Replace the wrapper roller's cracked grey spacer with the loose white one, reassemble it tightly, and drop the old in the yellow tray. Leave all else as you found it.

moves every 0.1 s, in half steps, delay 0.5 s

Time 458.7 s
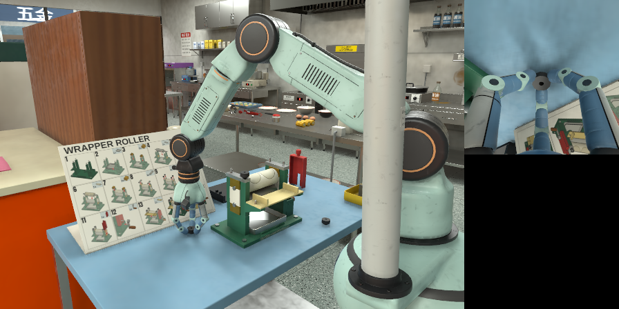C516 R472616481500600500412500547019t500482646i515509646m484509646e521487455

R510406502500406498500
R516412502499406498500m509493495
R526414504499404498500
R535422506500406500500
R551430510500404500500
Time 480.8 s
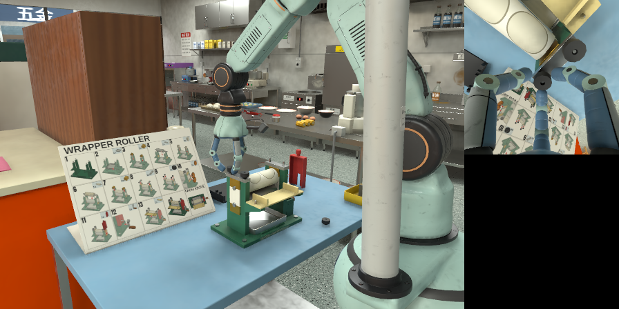C516 R501573486500600500456500410032t500477646i521512646m479512647e554456444

R500500500500436500500t500504500i496498500m505498500
Rt500504500i496498500m501500500
R500500500500496500500t500504500i499499500
Rt500501500m504499499
Rt500503498i494496497m509496496
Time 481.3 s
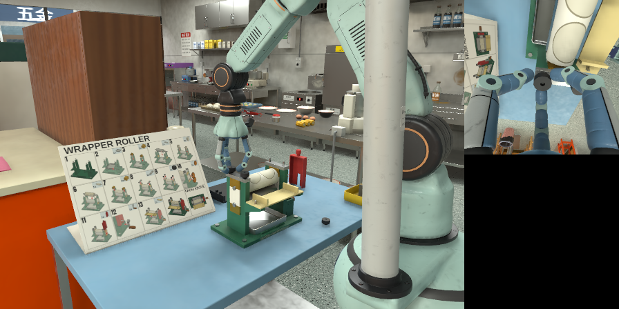C516 R501573486500600500554500416024t500480646i518511646m482510647e554456444

R502500500500508500500t500506497i490494495m513494495
R502500500500548500500
R500500502500588500500
R500500502500608500500t500507496i489495495m512495494
R502500500502610500500m511494494
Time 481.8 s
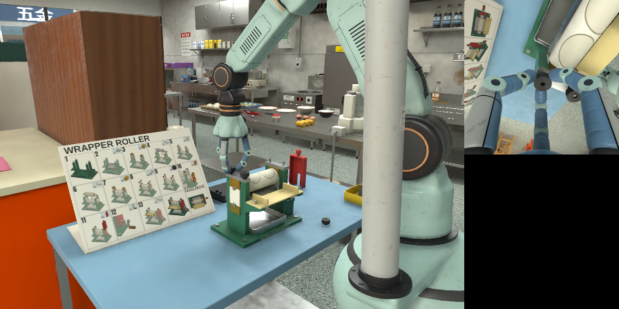C516 R501572486500600500562500422021t500483647i517510647m483509647e554456444

R502500500502614500500t500507497m511493494
R500500500500610500500i488495494
R500500500500610500500
R500500500500614500500
R498500500500612500500
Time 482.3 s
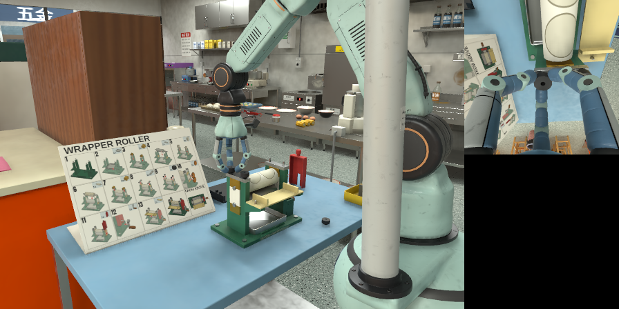C516 R501573486500600501481500402019t500484646i517509646m485509647e554456444

R498500500500610500500
R498500501500610500500t500508496i487497495m510494495
R498500501502612500500
R498500501502614500500
R498500501501612502500
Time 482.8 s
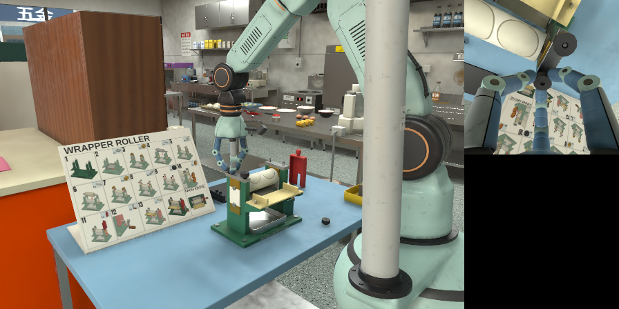C516 R501573486500600500409500458019t500483646i517508646m485508646e554456444

R498500501500612502500
R498500501500610500500
R498500501500612500500
R497500503502610500500
R497500503502614500500
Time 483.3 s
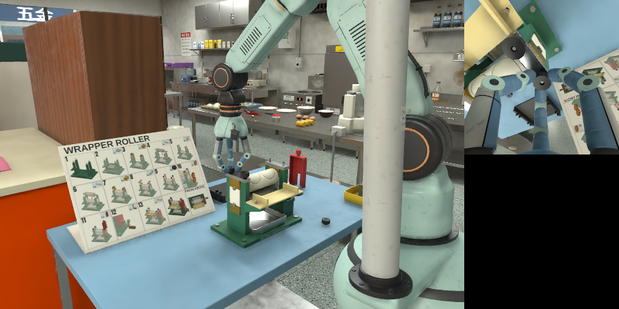C516 R501573486500600501418500557019t500482646i516508646m485507646e554456443

R497500503502612500500
R499500504500612500500i490497495
R499500504500612502500
R500500502502610500500m512497494
R500500502502612500500
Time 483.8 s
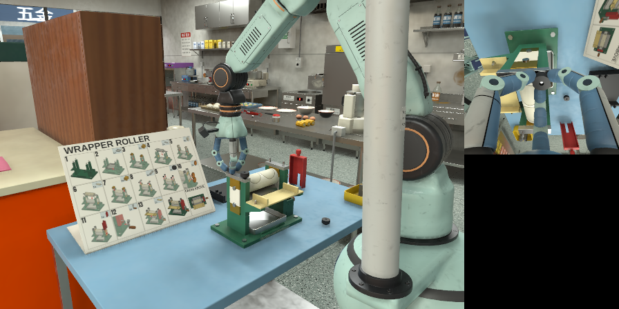C516 R501573486501600500518500598019t500482646i515509646m484506647e554456444

R499500504502610500500
R499500504500610500500t500506497i492497497m509497496
R501500502500610500500t500502499i497499499m503498499
R501498502502602500500t500498500i501500500m499500500
R501498502502566500500t500496500i503501500m497501500
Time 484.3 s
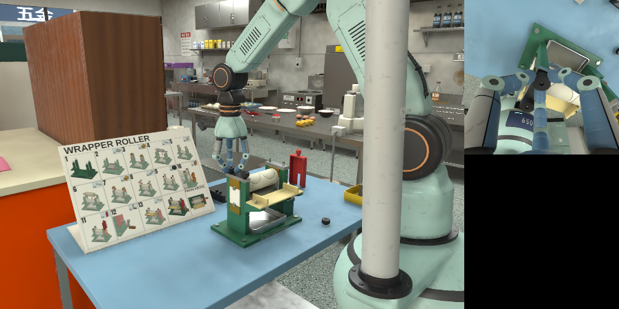C516 R501573486500600499590500543019t500483646i515509646m483507647e554456444

R500500502500524500500t500495500i504502500m497502500
Ri503502500
Rt500498500m498501500
R500500500500492500500m499502499
R500500500500454500500t500499501m500502500
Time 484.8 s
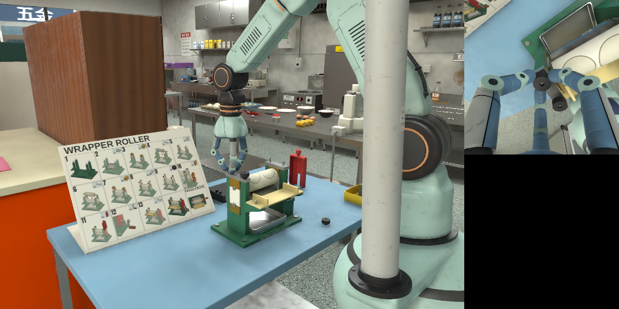C516 R501573486499600500590500456023t500481646i517510646m481508647e554456444

R500500500500412500500i501501501m500502500
R500500500500392500500
R500500500500390500500i501500500
R500500500500390500500
R500500500500390500500
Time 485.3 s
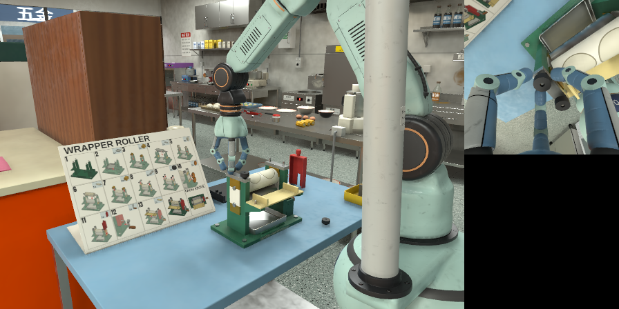C516 R501573486500600499595500468030t500477646i520511646m479511646e554456444

R500500500500388500500
R500500500498388500500
R500500500498390500500
R500500500500390500500
R500500500500390500500
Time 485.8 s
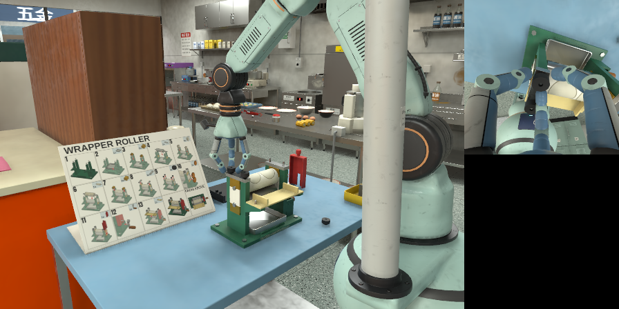C516 R501573486500600500569500572031t500476647i521512646m479512647e554456444

R500500500500390500500
R500500500500388500500
R500500500500390500500
R500500500500390500500
R500500500498388500500
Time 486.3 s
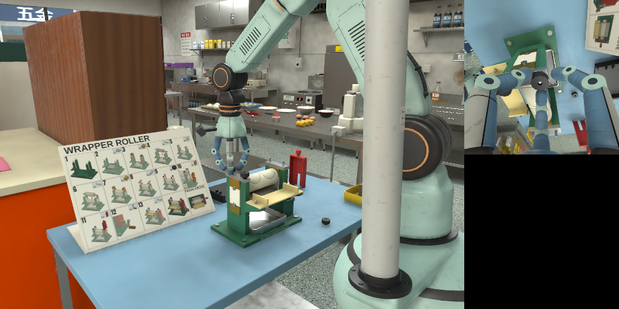C516 R501573486500600500483500598031t500476647i521512646m479512647e554456444

R500500500499390498500
R500500500500390500500
R500500500500390500500
R500500500500390500500
R500500500500390500500
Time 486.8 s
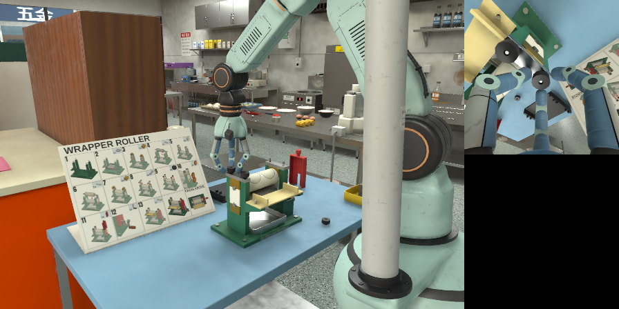C516 R501573486500600500403500523031t500476647i521512646m479512647e554456444

R500500500500390500500
R500500500500388500500
R500500500500388500500
R500500500500388500500
R500500500500388500500t500506500i496498500m505498500
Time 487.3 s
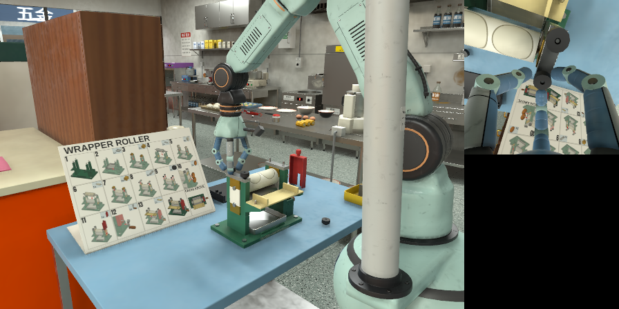C516 R501573486500600500423500436031t500476647i521512646m479512647e554456444

R500500500500390500500
R500500500500396500500t500506500m505497500
R500500500500434500500t500506500i496498500m505497500
R500500500500478500500t500505500i500499500m501500500
Rt500502499i498498499m504499498
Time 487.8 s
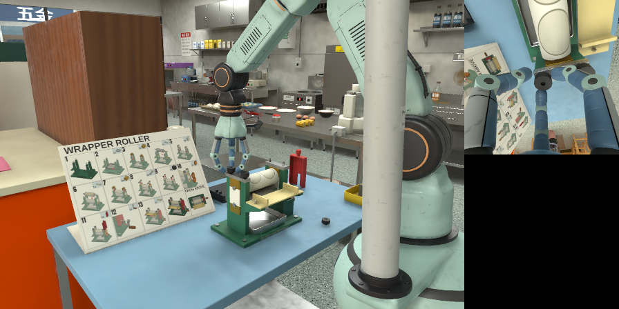C516 R501573486499600500517500401030t500477647i520511646m480511647e554456444

Rt500504497i494496497m508496496
R502500500500508500500t500508495i489493494m513494493
R502500500500544500500t500512494i484490492m518491491
R500500500500582500500t500513494i484491491m518491490
R500498500500602500500
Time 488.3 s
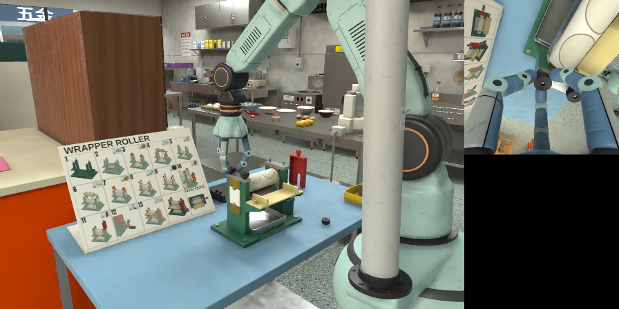C516 R501573486499600500562500422022t500484647i518511647m482509647e554456444

R502498500500606500500i483492491
R502498500500606500500m516490491
R500498500500604500500i482493491
R500498500500604500500
R500498500500606500500
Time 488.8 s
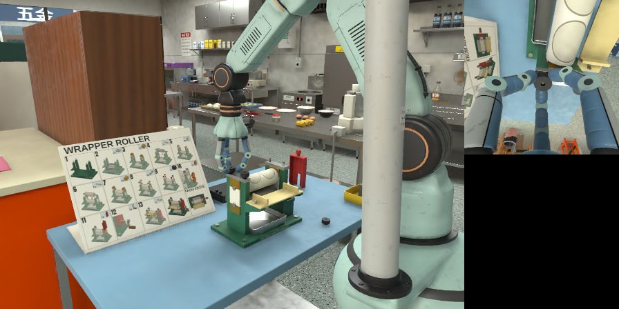C516 R501573486499600500506500400019t500485646i517509646m485509646e554456444

R498498500500608500500
R498498500500606500500
R498498500500604500500
R498498500500606500500
R496498501500604500500i481494491m515490492
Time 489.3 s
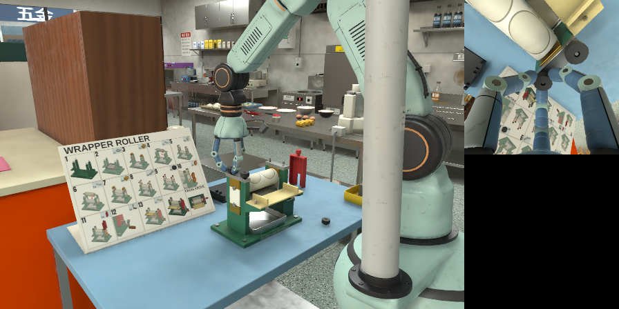C516 R501573486499600500426500432019t500485646i517509646m485509646e554456444

R496498501502606500500
R496498501502606500500
R496498501500606500500
R497498503500606502500
R497498503501604502500
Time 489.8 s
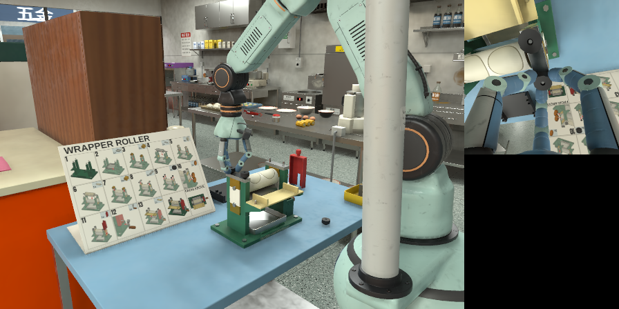C516 R502573486500600500403500525019t500484647i517509646m485508646e554456444

R497498503502606500500
R495498503502606500500
R497500503502604500500
R497498505502606500500i482496491m514490491
R497498505500608500500
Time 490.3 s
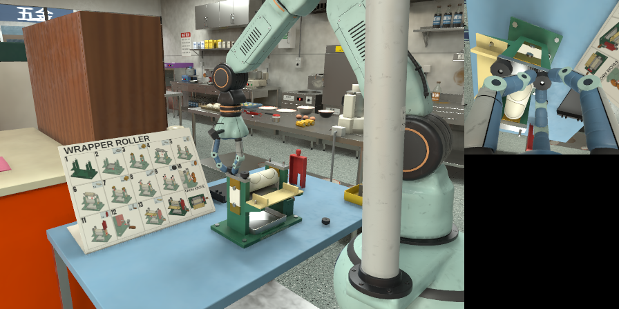C516 R502573486501600500477500597019t500484647i517508646m485508647e554456444

R497500505501600502500
R499498506501562502500i481498492m513488492
R499498506
R499498506500504500500
Rt501514493m512487492
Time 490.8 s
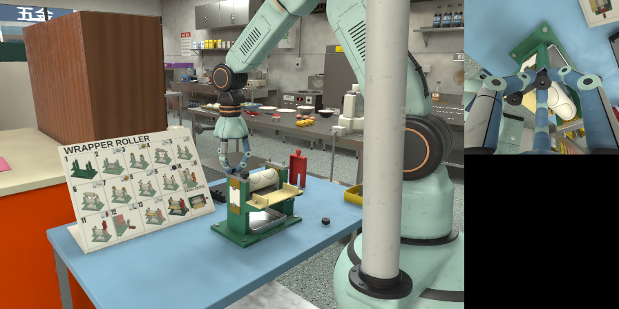C516 R501573485501600499561500579019t500484647i517507646m486509647e553456444

hold
Rt501510495i485499494m510491494
Rt500504498i495500498m504497498
Rt500499500i501500500m500501500
Rt500497500i503502500m498502500
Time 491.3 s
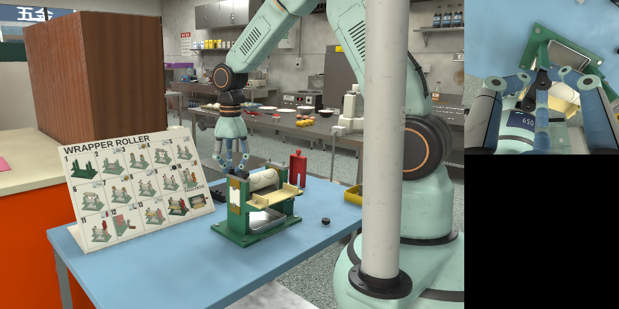C516 R501573485500600499580500560019t500484647i517507646m485509647e554456444

Rt500496500i505503500m496503500
Rt500492499i506505500m494504499
Ri503503500m494504499
Rt500496500m497502500
hold
Rt500501500i499501500
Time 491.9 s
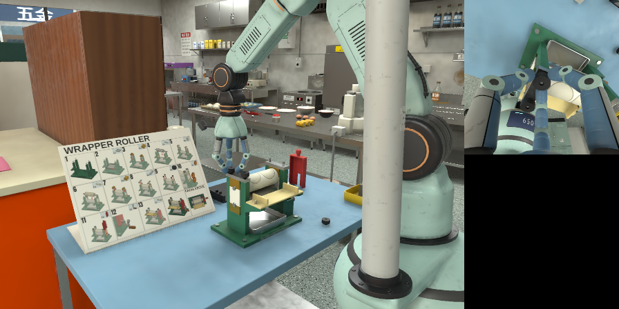C516 R501573486500600499580500560027t500479647i520510646m481511647e554456444

Rm501499500
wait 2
R500474502t500499500i501501501m499501500
R501450506
R501448523500498500500
R501464546500494500500t500499500i501500500
R505492575500492498500
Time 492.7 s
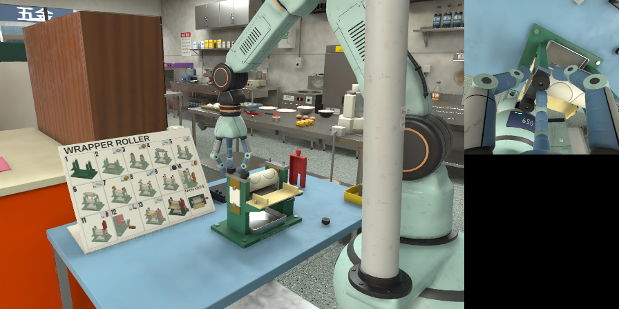C516 R501573486500600499580500560035t500474647i522513646m478513647e554456444

R511520599500490498500
R520538612500488500500
R532548613500486500500
R546552608502484500500
R555556598502484500500
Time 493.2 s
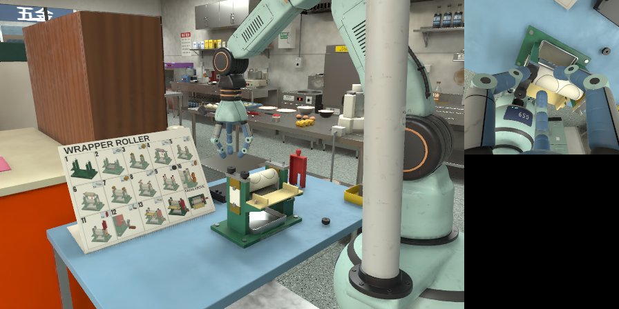C516 R502563496500600499578500563038t500473647i523514647m477514647e556456446

R565564588502484500500
R566572576502486500500
R562584560502486500500
R554594548502486500500
R542598533502488500500
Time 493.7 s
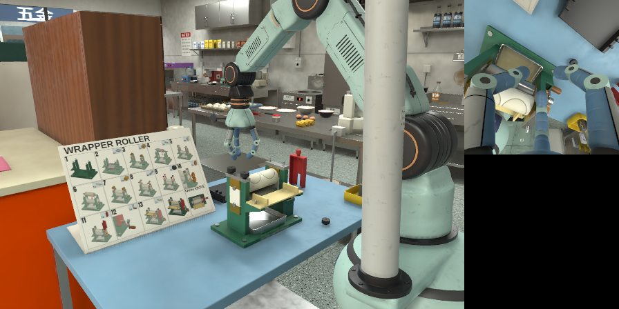C516 R513577527501600499568501574038t500473647i524514647m477514647e553468465

R526596519502492500500
R513578507502494500500
R504554501
R502528500
R500510500
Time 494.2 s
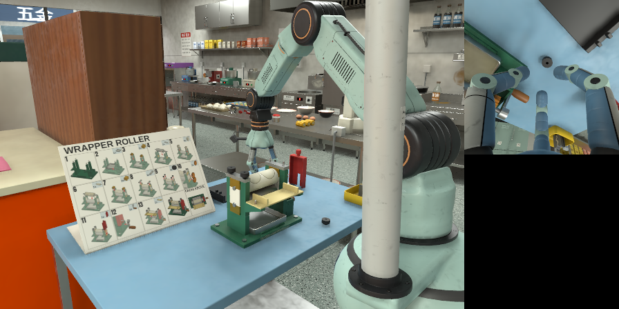C516 R527601541500600499559501581038t500473647i524514647m477514647e555481480

hold
R500500498500498500500
hold
hold
R500514500
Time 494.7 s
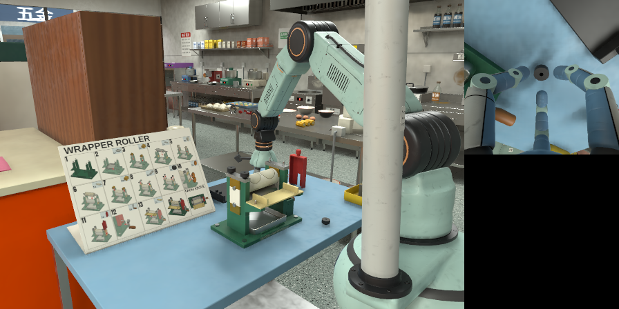C516 R528612541500600500557500582038t500473647i524514647m477514647e554488485

R500528500
R500530500
R500524500502500500500
R500514500
hold
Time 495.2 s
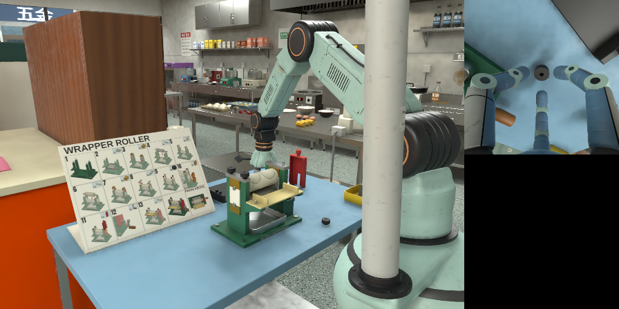C516 R529613541500600500556500583038t500473647i524514647m477514647e554489485

hold
R500500500t500505500i495497500m504497500
hold
Rt500505500i495497500m504497500
Rt500505500i495497500m505497500
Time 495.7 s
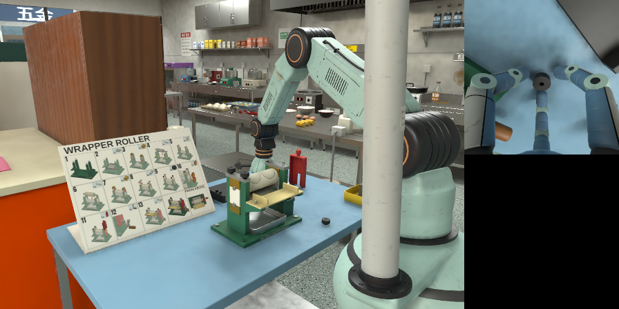C516 R529618541500600500556500583038t500473647i524514647m477514647e553492487

Rt500505500i495497500m505497500
Rt500505500i495497500m505497500
Rt500503500i497498500m501500500
Rt500503498i495497497m505497497
Rt500506497i491495495m509495495
Rt500507496i490494494m511494494
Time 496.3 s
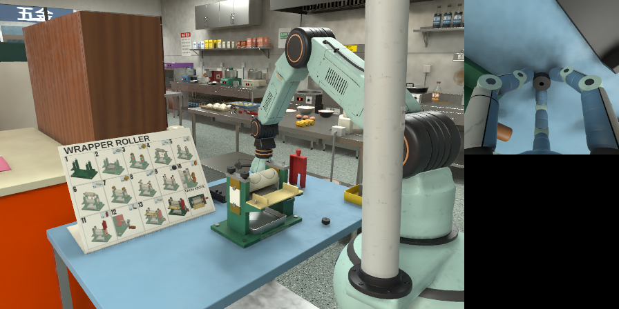C516 R529618541500600500556500583022t500481647i516509647m483510647e553492487

Rm510495496
Rm509495496
hold
hold
R500474500500486500500
R500446500500468500500
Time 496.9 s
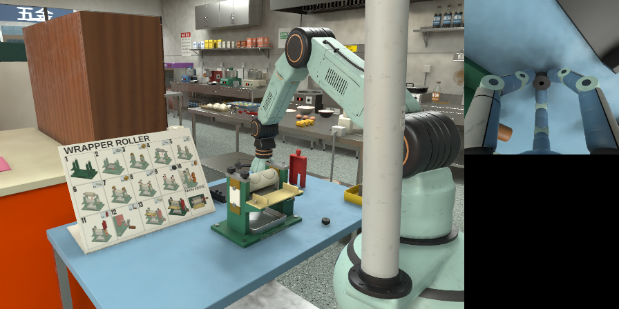C516 R529618541500600500556500583020t500482646i515509647m484509646e553492487

R500426500500440500500
R500420500498414500500
R500422500499402498500t500508497i489494495m511495495
R500428500500400500500
R500432498500398500500
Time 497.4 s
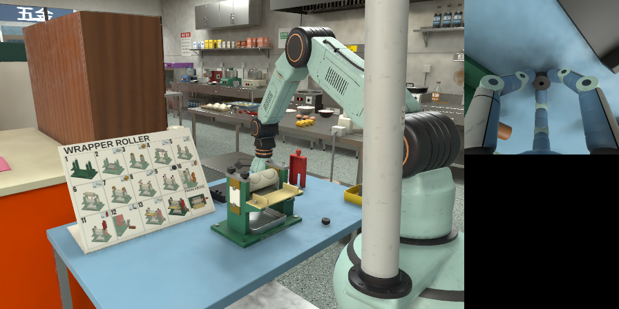C516 R528614541500600500550500587020t500482646i515509646m484509646e554488485

R501434494498396500500i489494494
R500438492498398500500
R500440490500398500500
R502442482500398500500
R502444476499398498500
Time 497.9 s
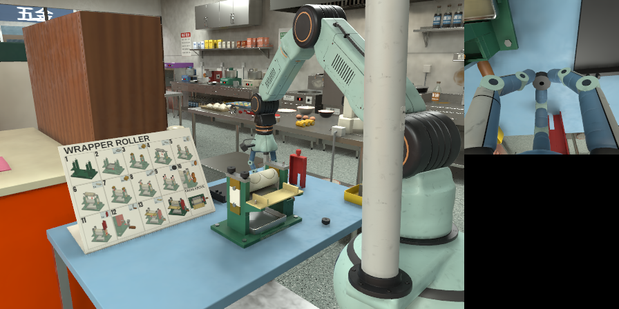C516 R528593541500600501470499595020t500482646i515509647m484509646e557477477

R501446471499398498500
R502450466498398500500
R503454455500396500500
R504460448500398500500
R504464439498398500500
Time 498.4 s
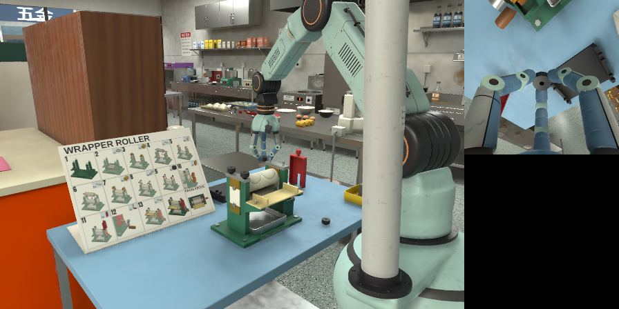C516 R529577538499600501404499530020t500482646i515509646m484509646e560468469

R505470437498400500500
R504486439498412500500
R505502444498428500500
R502522466500452500500
R501534488500470500500
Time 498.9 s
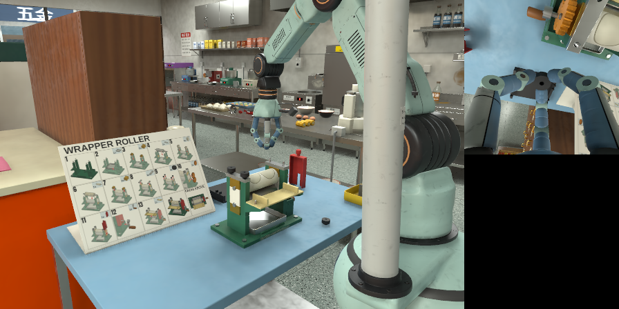C516 R530564524499600500428500431020t500482646i515509646m484509646e564458457

R500526498498486500500
R500508500498496500500
hold
hold
R500504500502500500500
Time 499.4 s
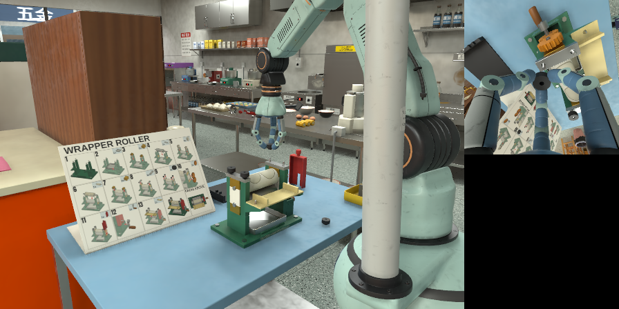C516 R531565512499600500476500403020t500482646i515509646m484509646e566454450

R500508498502500499500
R500512498
R500518500
R500522500
R500520500
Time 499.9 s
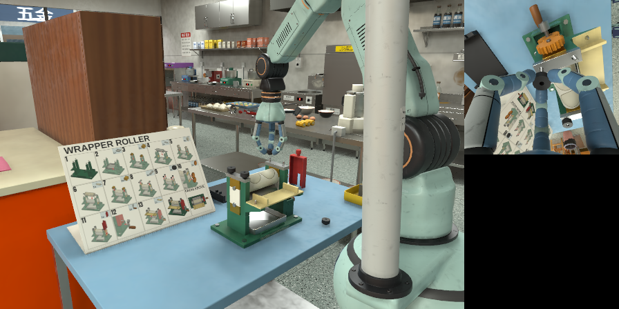C516 R531567512500600499480499402020t500482646i515509646m484509646e566455451

R500512500
hold
hold
R500500500500546500500
R501500502500592500500
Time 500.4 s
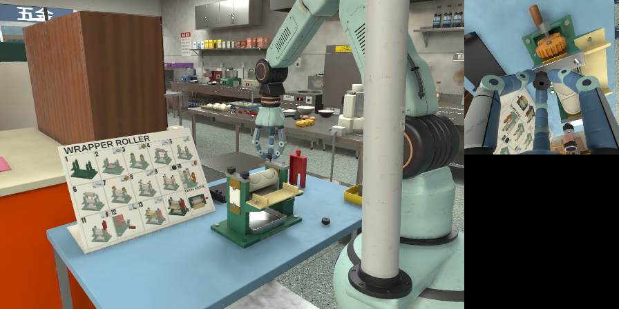C516 R531571512500600500480500402020t500482646i515509646m485509646e564456452

R501500502500608500500
R500500500500610500500
R500500500500610500500
R500500500500610500500m509493495
R500500500500608500500
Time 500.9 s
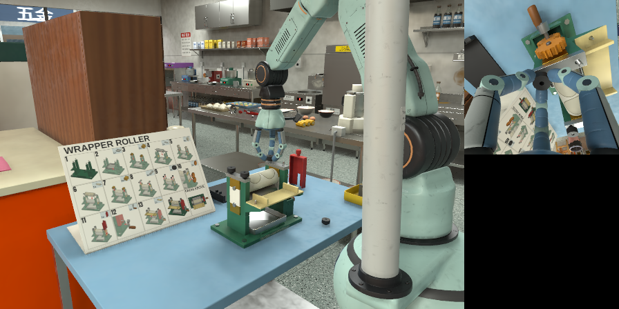C516 R531572512500600500449500414020t500482646i516508646m485509646e564456453

R500500500500610500500
R500500500500608500500
R500500500500608500500
R498500500500612500500
R498500500500610500500
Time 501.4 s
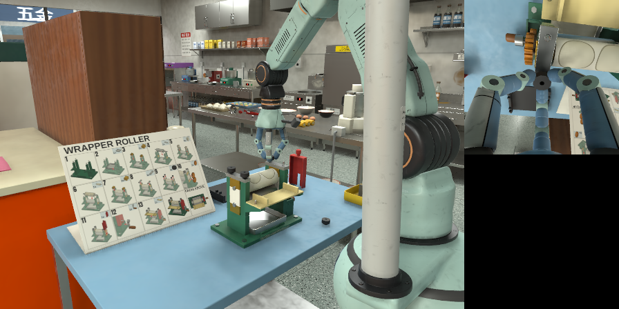C516 R531572512500600500401500489020t500482646i516508646m485509646e564456453

R500500500500610500500
R500500500500608500500
R498500500502610500500
R498500501502612499500
R498500501500610500500
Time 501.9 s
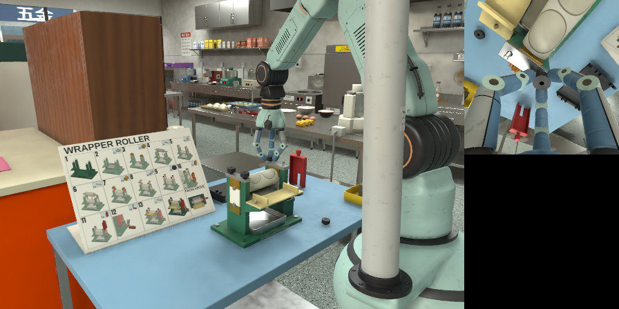C516 R531572512500600499440501580019t500482646i516508646m485508646e564456453

R500500502500610500500
R500500502500610500500
R500500502500610500500
R500500502502608500500
R500500502502608500500
